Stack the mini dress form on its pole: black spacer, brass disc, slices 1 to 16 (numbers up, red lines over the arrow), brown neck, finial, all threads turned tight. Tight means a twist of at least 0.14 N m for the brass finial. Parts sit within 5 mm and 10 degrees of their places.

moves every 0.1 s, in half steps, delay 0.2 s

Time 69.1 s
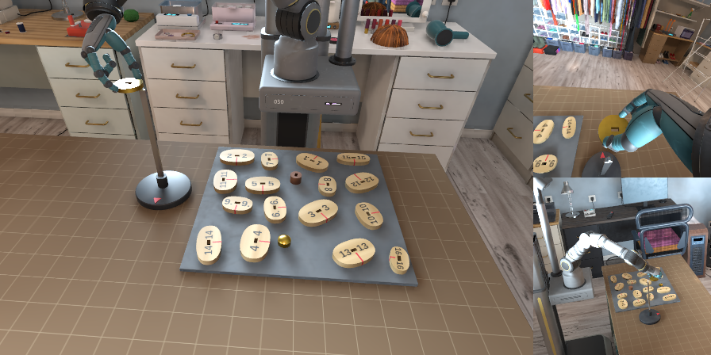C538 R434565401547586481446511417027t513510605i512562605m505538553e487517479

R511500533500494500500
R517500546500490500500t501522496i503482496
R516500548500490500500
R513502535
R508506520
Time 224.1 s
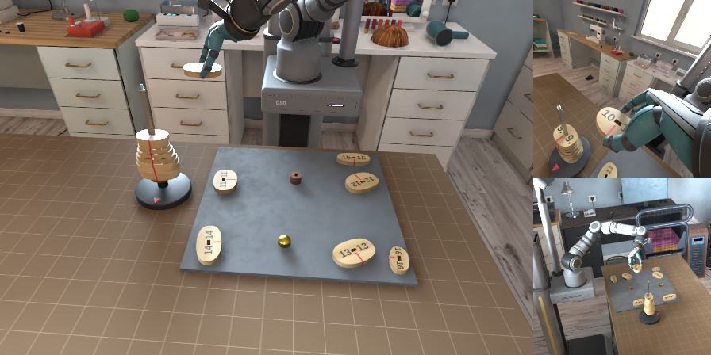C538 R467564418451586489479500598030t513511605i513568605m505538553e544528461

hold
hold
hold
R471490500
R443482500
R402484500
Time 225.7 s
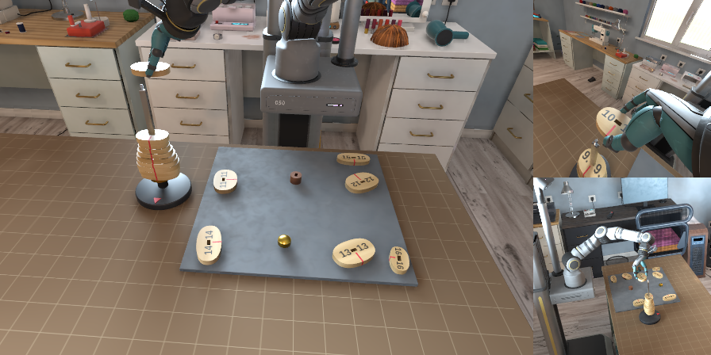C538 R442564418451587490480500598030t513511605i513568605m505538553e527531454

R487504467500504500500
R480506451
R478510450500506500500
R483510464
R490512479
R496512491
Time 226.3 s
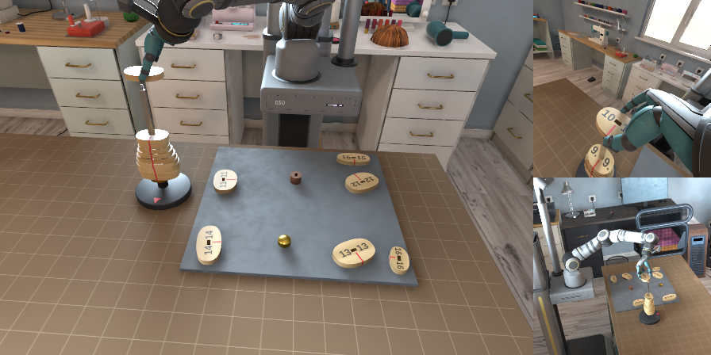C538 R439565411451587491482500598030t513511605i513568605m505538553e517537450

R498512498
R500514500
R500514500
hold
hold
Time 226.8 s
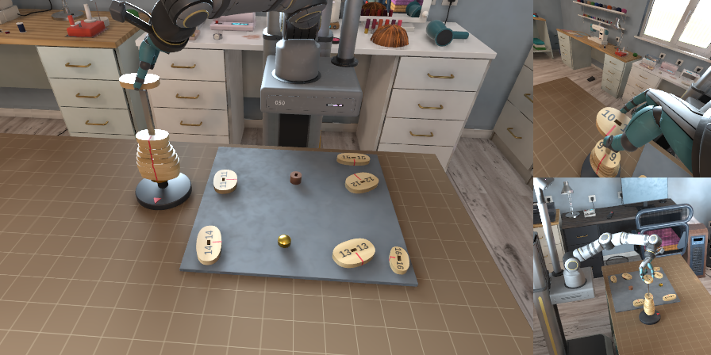C538 R438567410451586491482500598030t513511605i513568605m505538553e516538450

hold
hold
R500504500
R498510500
R498516500
R498518500
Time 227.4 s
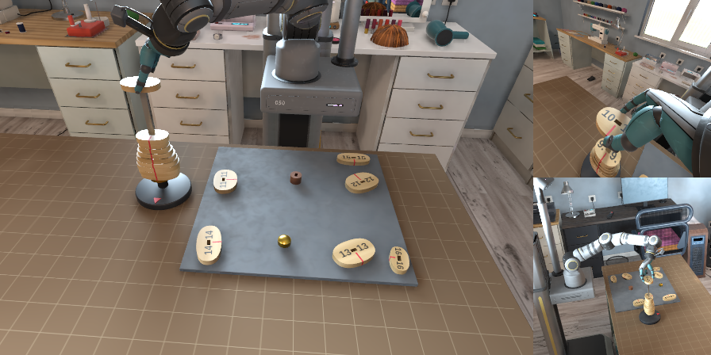C538 R438569410451586491482500598030t513511605i513568605m505538553e516538450

R500518500
R500518500
R500524500
R500532500
R500550500
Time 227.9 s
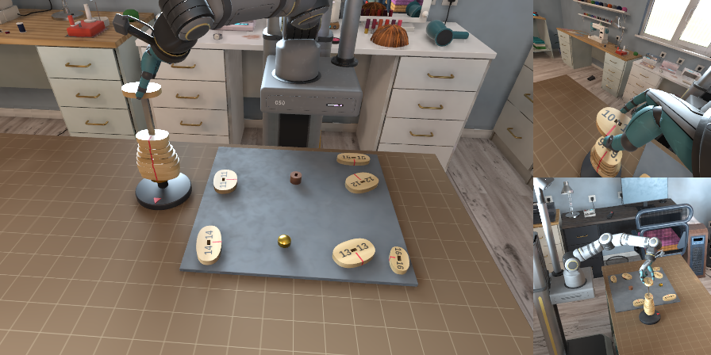C538 R438572410451586491482500598029t513511605i513568605m505538553e517539449

R500568500
R500588500
R500600500
R498588502
R498566502
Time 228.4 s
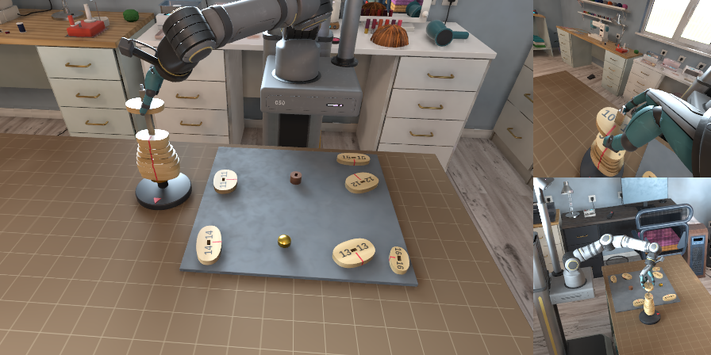C538 R438583410451586491482500598029t513511605i513568605m505538553e519543448

R500542502
R500528500
hold
hold
hold
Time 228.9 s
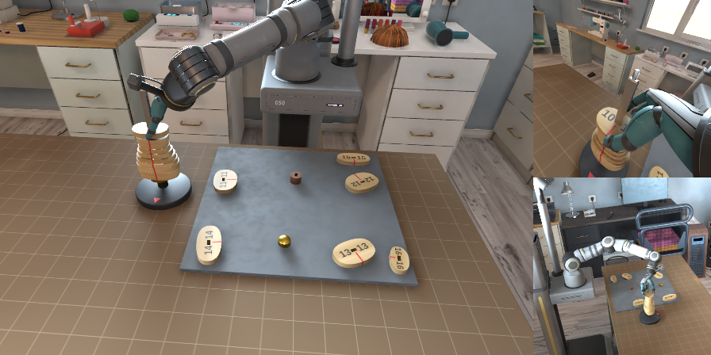C538 R438595410451586491482500598029t513511605i513568605m505538553e520547447

hold
Rt501509499i500491499
R500494500t499500500i500499500
R504478499500498500500t500499500i500501500
R513462497500490500500t500499500i500501500
R546462485500468500500t500498500i500502500
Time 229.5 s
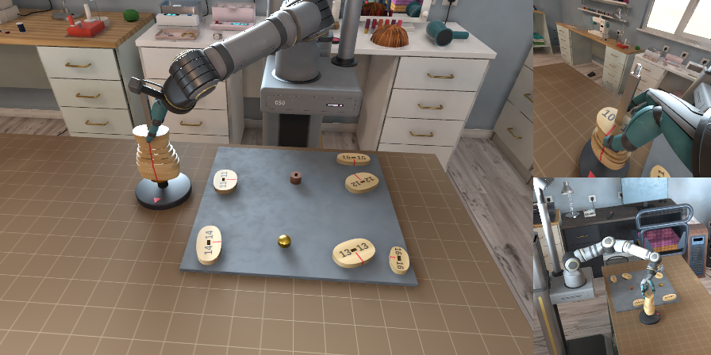C538 R438595410451587491482500598031t513510605i513569605m505538553e520547447

R583474475500444500500t500497500i500502500
R618490466500422500500t500492500i500508500m500499503e647440551
R633502461500410500500t500490500i500509500m500499506
R637520462500402500500i500507500m500499506
R631536460500400500500m500500505
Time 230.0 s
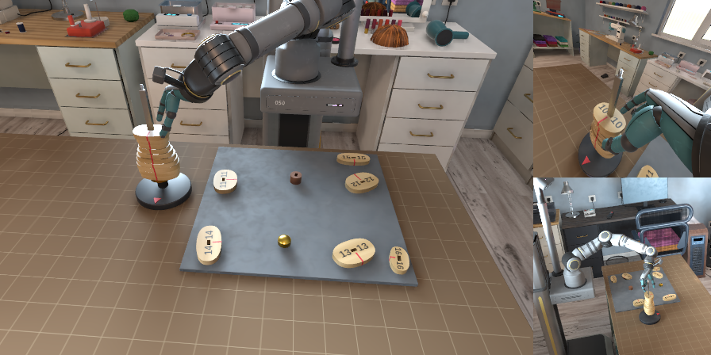C538 R451590405455586477455500590040t513504605i513576605m505537555e539537453

R624558463502400500500m500500504
R614576465502400500500
R605594467502400500500
R597604467500402498500
R595610467500402498500
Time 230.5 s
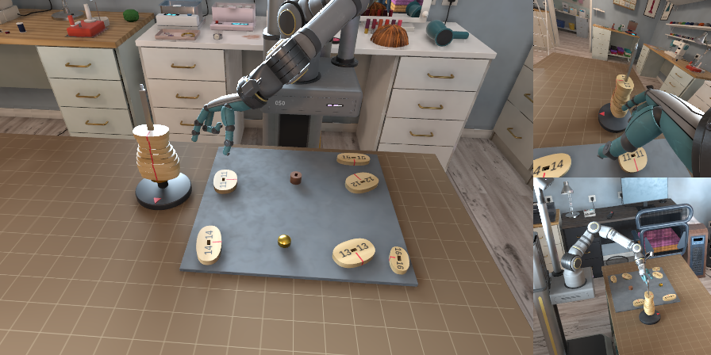C538 R475599397477587455410499544048t513498605i513581605m505536562e555529466

R589608468498406498500
R578596471498416498500
R562578478498432500500
R540550486498456500500
R522528492
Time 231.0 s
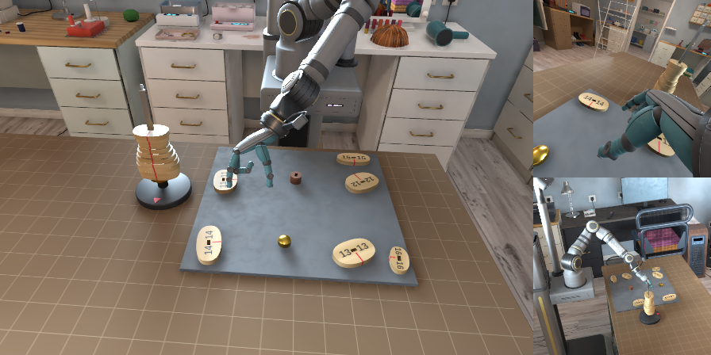C538 R493619391507587451401500485048t513498605i513581605m505536562e553529466

hold
hold
hold
R498498500500500498500
hold
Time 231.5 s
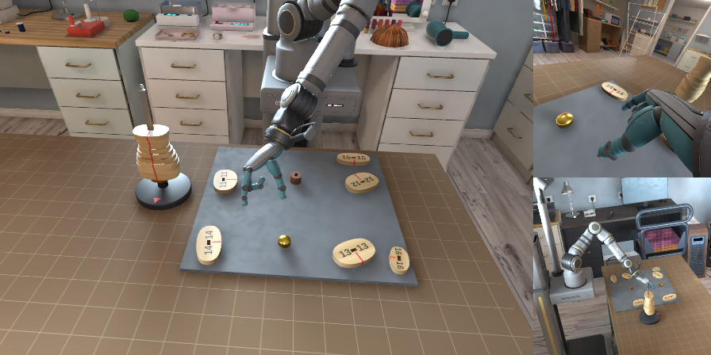C538 R498624390514587452404499471048t513498605i513581605m505536562e553530464

hold
R498500500
hold
B494494500
B483484500
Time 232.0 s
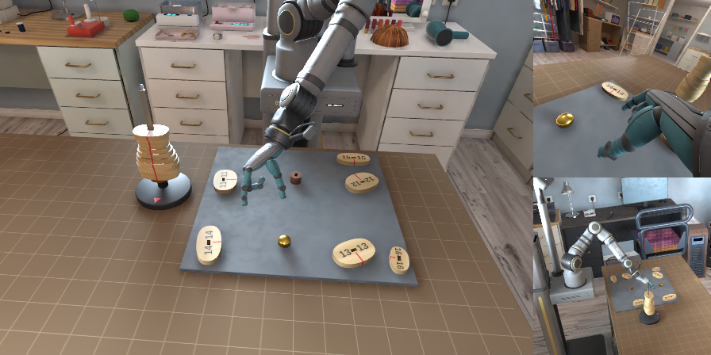C538 R498624390515587452404500471048t513498605i513581605m505536562e552529464

B471472501
B463464501
B458459501
B457459501
B461463501
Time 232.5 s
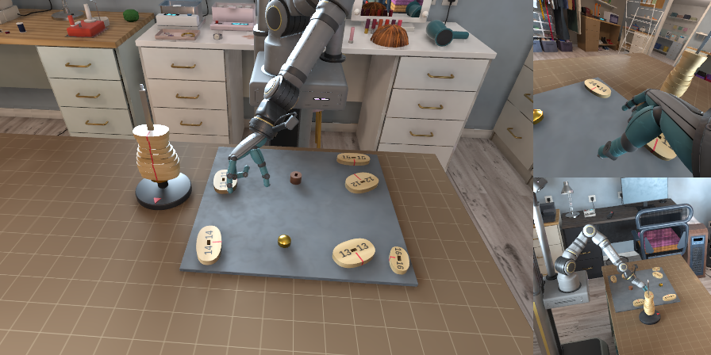C538 R485624404515587452404500471048t513498605i513581605m505536562e539529479

B469470501
B480480500
hold
hold
hold
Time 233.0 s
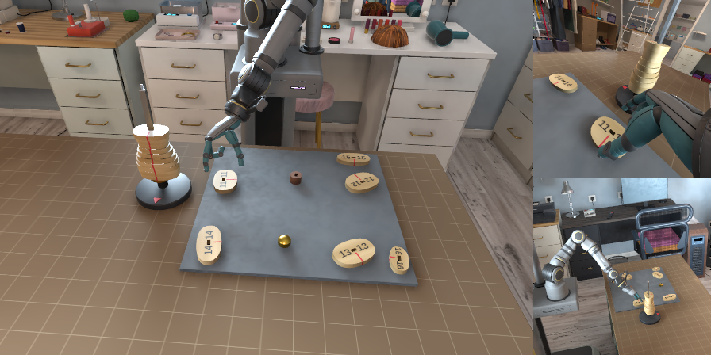C538 R473623419515586452404500470048t513498605i513581605m505536562e527529493

hold
hold
hold
R501520496i500499500
R504540493t500502500i500497500
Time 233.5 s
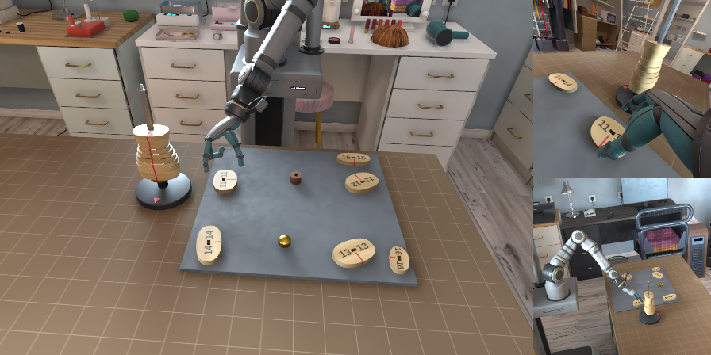C538 R473624418515587452404500470048t513498605i513581605m505536562e527529493

R504554493500498500500t500508501i500491501m500500499
R503552495t500502500i500498500m500501500
R500536498t500499500i500502500m500500501
Rm500500501
hold
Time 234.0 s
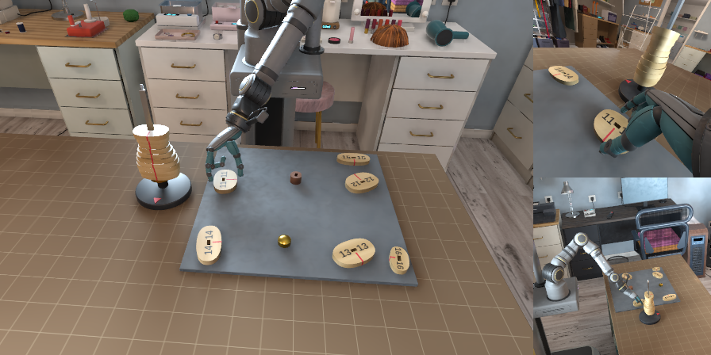C538 R474631417515587452405500470043t513501605i513577606m505537562e529536489

R498502500
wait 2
R498502500t500501500i500498500
R498504500t500507500i500493500
Rt500510500i500489500
Rt500510500
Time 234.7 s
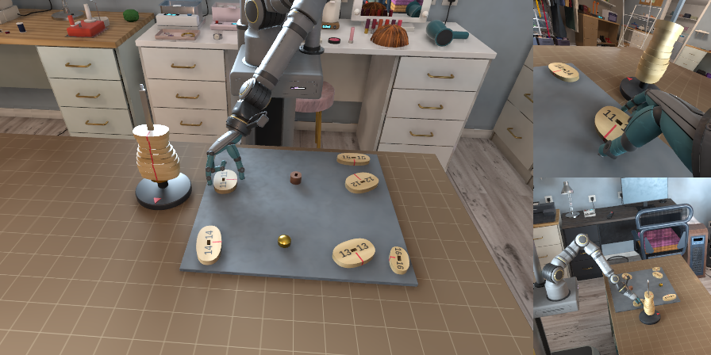C538 R474633417515587452405500470042t513501605i513576606m505536563e529537489

Rt500501500i500498500
R500496500t500507500i501492500m500500498
R498480502500502500500t500514499i501486499m500500497
R498456502500504500500i501485499
R488424508500518500500t501516499i501483498m500500497
R479394514500534500500t501517499
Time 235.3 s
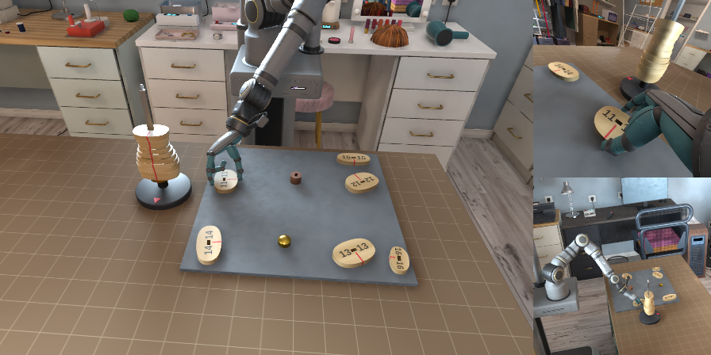C538 R474633417515587452405500470036t513506605i513572606m505537561e529537489

R467372520500552500500i501483498m500500497
R460360524500564500500
R458354526500572500500e528470553
R456350525500574500500m500500497e520476541
R456348525500574500500e511482527
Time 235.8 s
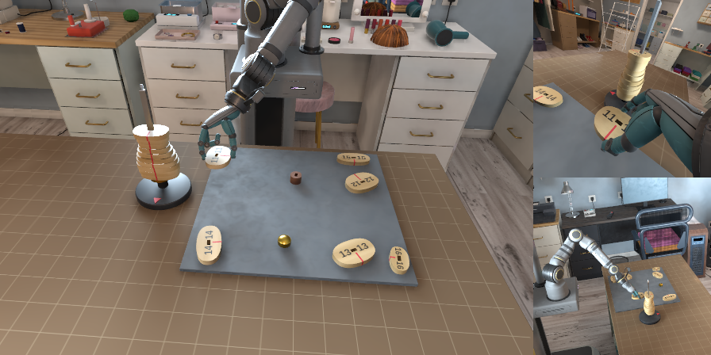C538 R470614420504587450400500491036t513506605i513571605m505537557e532528497

R454346525500574500500e501490513
R453348527500576500500e493496496
R449352528500576500500m500501499
R436362533500580500500
R419378542500584500500
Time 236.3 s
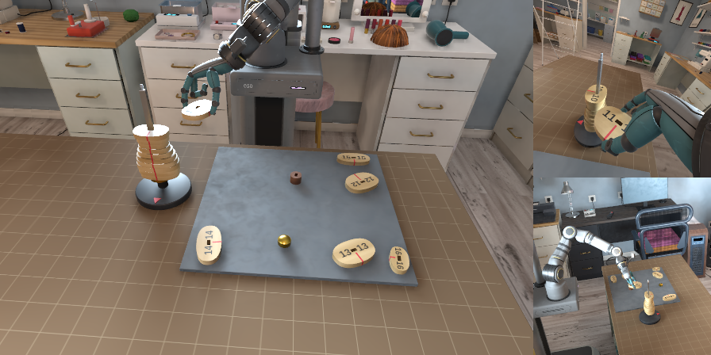C538 R461586425482587454407500537036t513506605i513571605m505537554e533524503

R399408552502586502500
R383438561502586502500
R371470567502582500500
R367492568500576500500
R380504563500566500500
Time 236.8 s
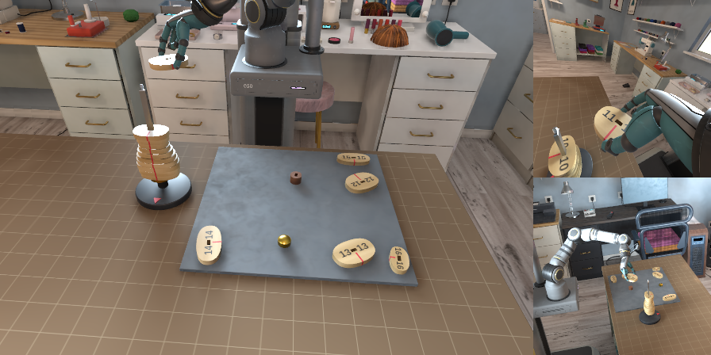C538 R442564434459587472444500583036t513506605i513571605m505538553e521527490

R401508551500552500500
R436506533500534500500
hold
R486500507
hold
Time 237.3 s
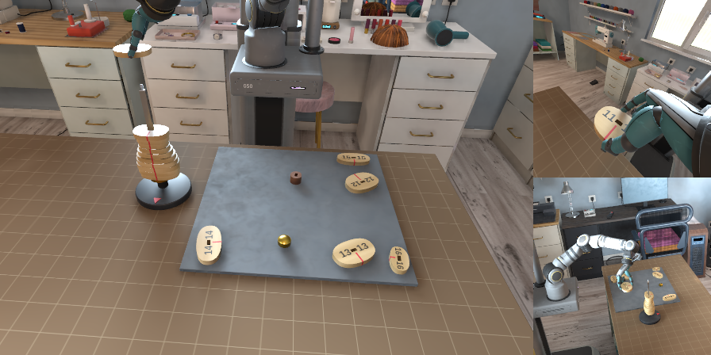C538 R423564445452587489478500598036t513506605i513571605m505538553e506532482

hold
hold
B503503500
B511510500
R500500498 B523521500
B534531500
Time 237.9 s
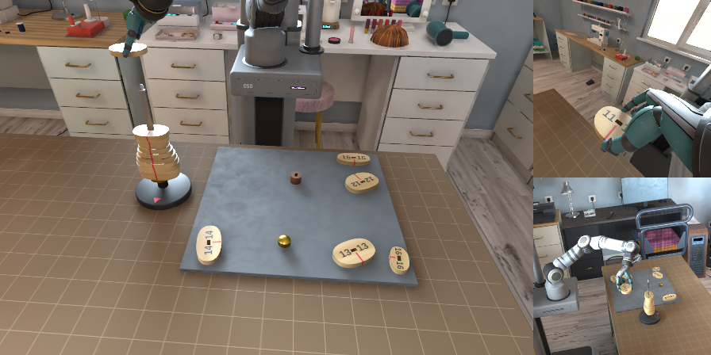C538 R422564445451587490480500598036t513506605i513571605m505538553e507532481

B541538501
B543540501
B540538500
Rt503517498 B533531500
B523522500
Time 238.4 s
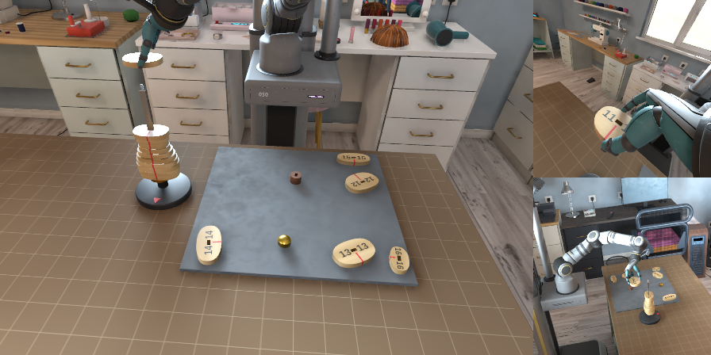C538 R438564426451587490480500598036t513506605i513571605m505538553e523532461

B511510500
hold
Rt500517499
hold
hold
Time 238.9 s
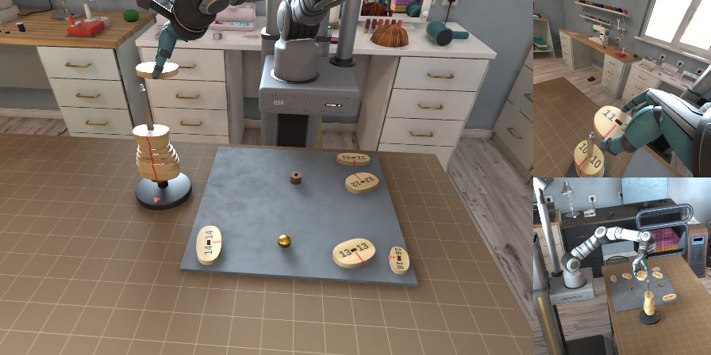C538 R445564418451587490480500598036t514506604i513571605m505538553e528532455

hold
hold
R485502483
R473504466500502500500
R461508453
R459510451500504500500
